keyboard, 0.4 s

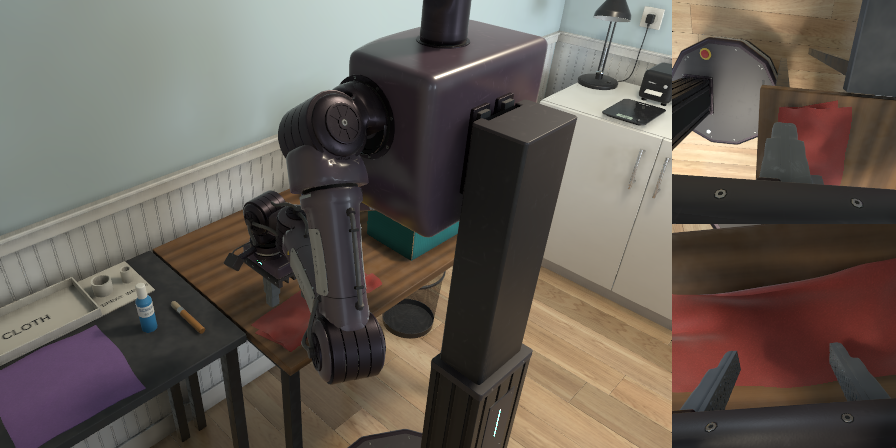R -36 901 1095, 1 100 1, -72 1 -69, 80. L -126 788 913, 0 100 0, -69 0 72, 0. Base. Camera 1720, 0 55 83, 100 0 0

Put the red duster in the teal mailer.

R> d1 f42 w5
